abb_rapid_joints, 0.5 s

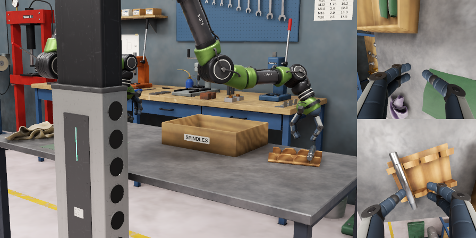R joints 29 17 74 -31 -72 -118, 515 -510 98, 0 8 -100, -7 99 8, 42, tips 0 -30 146, 12 29 146, -12 29 147. L joints -8 -30 126 2 -107 8, 315 195 135, 48 0 -88, -88 0 -48, 23, tips 0 20 146, 12 -19 147, -12 -20 146. Torso joints 817. Base. Camera -1127 -1137 458, 79 59 -17, 60 -80 0
T_ROB_R: MoveAbsJ [28.8,16.9,73.5,-30.8,-71.5,-117.6], vmax, fine, tool0;
T_ROB_R: g_MoveTo 41.8;
T_ROB_R: Set_thumb [0.0,-30.0,145.5];
T_ROB_R: Set_index [11.5,28.9,146.4];
T_ROB_R: Set_middle [-11.5,28.8,146.7];
T_ROB_L: MoveAbsJ [-7.6,-30.1,126.3,1.6,-107.1,7.6], vmax, fine, tool0;
T_ROB_L: g_MoveTo 22.9;
T_ROB_L: Set_thumb [0.0,20.4,145.6];
T_ROB_L: Set_index [11.5,-19.5,146.7];
T_ROB_L: Set_middle [-11.5,-19.6,146.4];
Set_torso [817.3];
Set_base [0.0,0.0,0.0];

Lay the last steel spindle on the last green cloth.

T_ROB_R: MoveAbsJ [31.1,17.1,69.9,-30.7,-59.5,-127.2], vmax, fine, tool0;
T_ROB_R: g_MoveTo 42.0;
T_ROB_R: Set_thumb [0.0,-29.7,145.5];
T_ROB_R: Set_index [11.5,29.0,146.3];
T_ROB_R: Set_middle [-11.5,28.9,146.6];
T_ROB_L: g_MoveTo 23.2;
T_ROB_L: Set_thumb [0.0,20.3,145.7];
T_ROB_L: Set_index [11.5,-19.5,146.9];
T_ROB_L: Set_middle [-11.5,-19.3,147.2];
Set_base [0.0,0.2,0.0];
